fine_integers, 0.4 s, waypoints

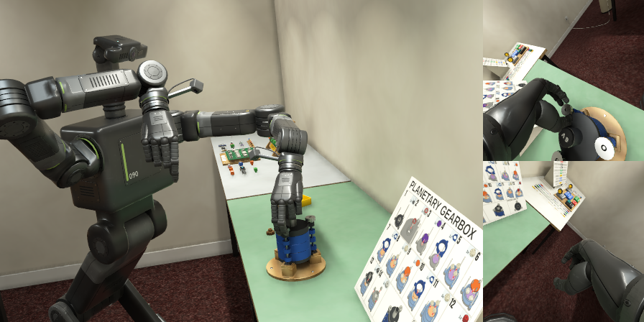R 415 -241 352, 0 0 -100, 70 -71 0, 21, tips 15 22 124, 15 72 126, 6 44 74, -10 40 66, -22 39 59. L 531 7 139, -1 1 -100, -24 97 1, 26, tips 15 -26 125, 23 -66 126, 6 -67 125, -10 -42 56, -22 -42 51. Base. Camera 1139 -1039 628, -55 80 -24, 84 53 -12
41524,-24055,35181,-29069,-11902,-8,2144,1494,2158,12447,1527,7236,12558,589,4367,7371,-982,4014,6570,-2168,3944,5925,53124,679,13917,3791,-31143,-120,2619,1476,-2562,12467,2346,-6617,12582,642,-6744,12518,-990,-4175,5619,-2177,-4157,5065,0,0,0

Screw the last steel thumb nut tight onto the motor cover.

41527,-24033,35244,-29081,-11905,-21,2138,1503,2144,12449,1514,7143,12556,579,4385,7401,-986,4007,6570,-2145,3867,5862,53112,726,13823,13201,-28474,-41,2711,1578,-2497,12371,2322,-6657,12583,639,-6777,12508,-990,-4175,5919,-2077,-3957,5265,-6,64,-1
